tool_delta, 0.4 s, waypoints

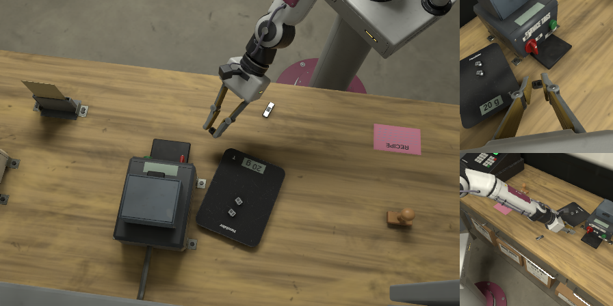R -19 958 407, -48 71 -51, -73 0 68, 21. Camera 1902, 2 94 33, 100 -2 0

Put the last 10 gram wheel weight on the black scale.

R512386531495500505479
